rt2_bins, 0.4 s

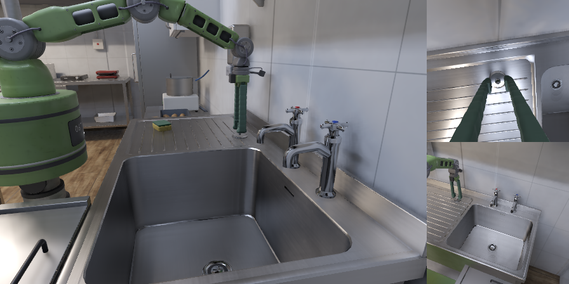R 829 43 940, -1 0 -100, 0 -100 0, 41. Camera 516 -1018 1237, 17 93 -31, 98 -19 -1

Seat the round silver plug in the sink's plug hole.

0 128 128 120 128 127 128 254
